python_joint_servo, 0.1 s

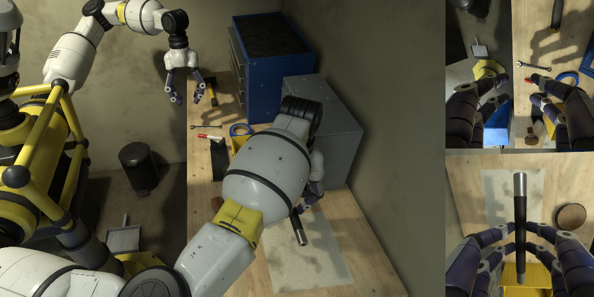R joints 104 29 -90 75 99 -98 -128, 827 -253 167, 4 1 -100, -99 9 -4, 20, tips 29 -20 233, 29 25 234, -29 25 234, -29 -21 233. L joints 137 60 -122 112 -60 86 40, 576 416 190, -1 -14 -99, 99 -10 0, 52, tips 29 39 234, 29 -39 235, -29 -39 235, -29 39 235. Torso joints 589. Camera 562 -723 883, 10 73 -68, 98 -20 -6
right.servo_j([1.816, 0.507, -1.570, 1.316, 1.720, -1.704, -2.232])
right.gripper.move(0.020)
right.move_thumb(0.029, -0.020, 0.233)
right.move_index(0.029, 0.025, 0.234)
right.move_middle(-0.029, 0.025, 0.234)
right.move_ring(-0.029, -0.021, 0.233)
left.servo_j([2.384, 1.040, -2.127, 1.957, -1.050, 1.497, 0.702])
left.gripper.move(0.052)
left.move_thumb(0.029, 0.039, 0.234)
left.move_index(0.029, -0.039, 0.235)
left.move_middle(-0.029, -0.039, 0.235)
left.move_ring(-0.029, 0.039, 0.235)
torso.move(0.589)

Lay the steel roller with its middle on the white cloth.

right.servo_j([1.805, 0.519, -1.579, 1.224, 1.715, -1.727, -2.327])
right.gripper.move(0.005)
right.move_thumb(0.029, -0.002, 0.225)
right.move_index(0.029, -0.007, 0.220)
right.move_middle(-0.029, -0.004, 0.221)
right.move_ring(-0.029, 0.005, 0.222)
left.servo_j([2.384, 1.041, -2.127, 1.957, -1.050, 1.497, 0.702])
left.move_index(0.029, -0.038, 0.235)
left.move_ring(-0.029, 0.040, 0.235)
torso.move(0.590)
